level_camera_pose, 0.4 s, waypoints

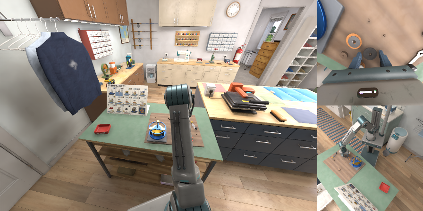R 184 673 583, -1 100 -1, 76 2 65, 52. Base. Camera 1541, 0 57 82, 100 0 0
R546668396499600499576502565052 B500500500

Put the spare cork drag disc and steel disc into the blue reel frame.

R543660396499600500576501565052
